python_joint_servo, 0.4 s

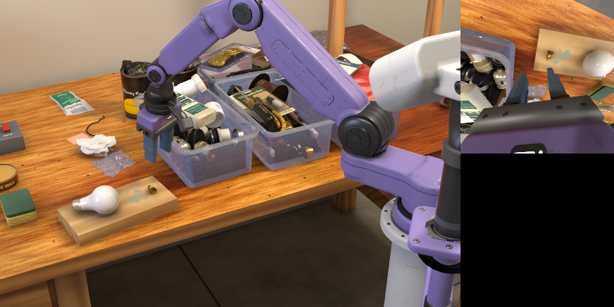R joints 18 -5 47 86 -8 36 11, 599 -164 126, 17 -13 -98, 30 95 -7, 40. Camera -4 1013 876, 30 -81 -50, -94 -33 -2
arm.servo_j([0.308, -0.090, 0.815, 1.502, -0.146, 0.633, 0.186])
arm.gripper.move(0.040)

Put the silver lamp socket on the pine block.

arm.servo_j([0.419, -0.135, 0.844, 1.308, -0.070, 0.861, -0.421])
arm.gripper.move(0.049)
